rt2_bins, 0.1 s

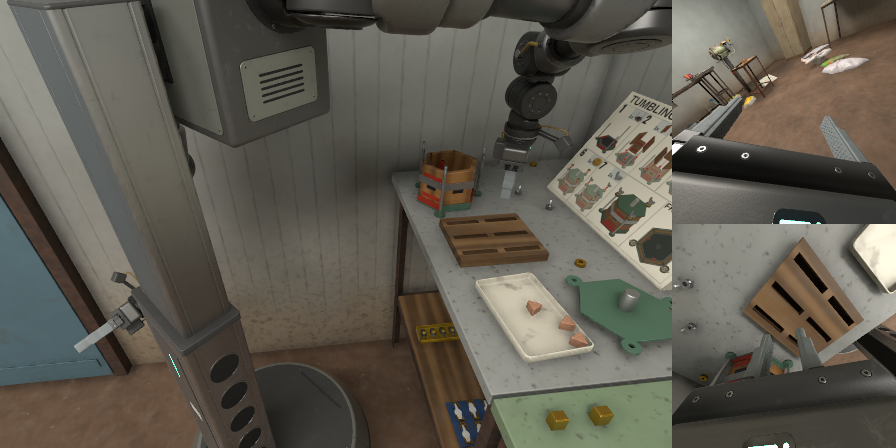R 535 -319 976, 0 0 -100, -97 -26 -1, 33. L -285 220 747, -99 -1 -14, 8 77 -63, 110. Base. Camera -263 -580 1422, 57 59 -57, 70 -72 -5

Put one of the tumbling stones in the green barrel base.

0 115 112 122 128 129 129 179 128 128 128 128 128 128 0 128 128 128
